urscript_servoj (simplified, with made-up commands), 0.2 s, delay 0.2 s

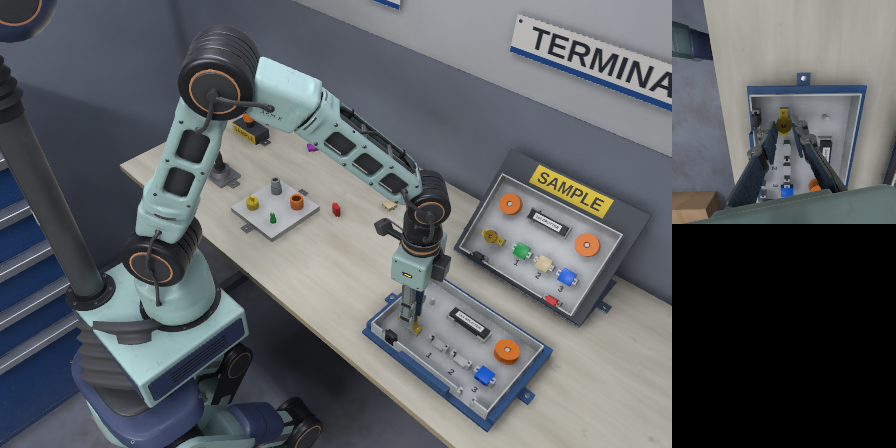R joints 54 20 7 114 -4 47 -149, 322 -318 61, 0 0 -100, 97 26 0, 25. Torso joints 252. Base. Camera -221 -679 905, 50 52 -69, 71 -71 -1
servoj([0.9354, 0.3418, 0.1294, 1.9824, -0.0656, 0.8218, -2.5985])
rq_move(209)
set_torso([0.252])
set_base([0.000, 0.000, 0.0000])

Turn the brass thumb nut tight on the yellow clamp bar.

servoj([0.9313, 0.3415, 0.1217, 1.9826, -0.0617, 0.8216, -2.5690])
rq_move(254)
set_base([0.000, 0.000, -0.0001])
